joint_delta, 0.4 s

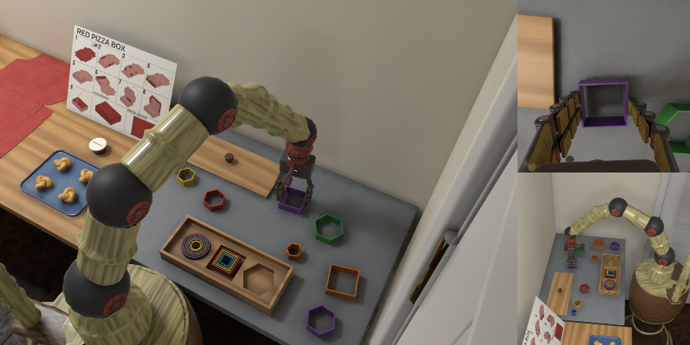R joints 24 28 34 78 0 40 -23, 598 -252 43, -1 1 -100, -2 -100 -1, 69. Torso joints 266. Base. Camera -272 -452 1253, 59 21 -78, 34 -94 0

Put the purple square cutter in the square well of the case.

R501405502573500518508495 B500500500
